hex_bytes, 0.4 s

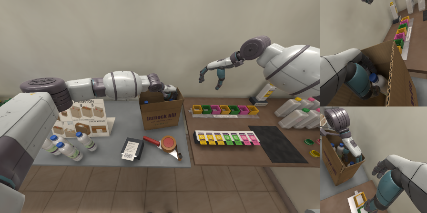R 302 368 558, 1 100 1, -63 0 77, 85, tips 21 5 153, 34 110 155, 9 111 155. L 79 554 606, 8 99 8, -73 11 -67, 41, tips 21 -29 153, 33 -90 155, 9 -90 155. Base. Head 0 46. Camera 1532, 0 72 70, 100 0 0

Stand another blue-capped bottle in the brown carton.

8008008008008008004868008008008008008008008008007F17ED76F8057FE7F6AC48008008008098127FE8078197FB800800800800800
